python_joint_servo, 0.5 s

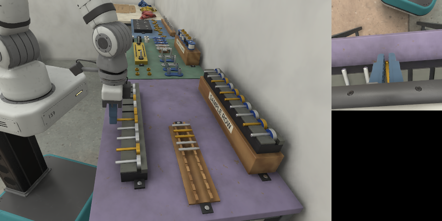R joints 10 16 132 -4 36 -30, 414 -70 43, -7 -3 -100, -40 92 0, 7. Torso joints 433. Camera 653 -493 404, -17 81 -57, 97 25 7
arm.servo_j([0.171, 0.275, 2.300, -0.064, 0.633, -0.527])
arm.gripper.move(0.007)
torso.move(0.433)

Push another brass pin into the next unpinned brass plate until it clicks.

arm.servo_j([0.146, 0.303, 2.259, -0.061, 0.649, -0.506])
arm.gripper.move(0.000)
